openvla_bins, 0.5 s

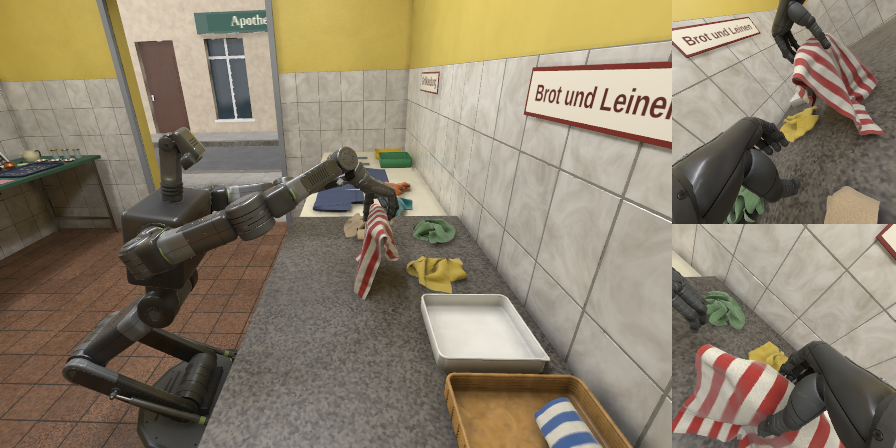R 149 -28 1030, 16 90 41, 98 -19 2, 56, tips 18 -11 123, 21 61 126, 4 59 127, -12 56 121, -28 53 109. L 175 -30 1268, 27 96 3, -49 11 87, 49, tips 15 -15 124, 21 -79 125, 4 -79 126, -12 -80 121, -28 -82 109. Base. Camera 604, -3 -91 -41

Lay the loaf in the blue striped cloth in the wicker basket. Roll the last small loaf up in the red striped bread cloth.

131 123 126 128 129 126 109 128 128 128 128 128 128 128 128 128 128 128 128 128 128 128 128 128 128 128 128 128 132 128 128 128 128 128 128 128 128 128 128 128 128 128 128 128 128 128 128
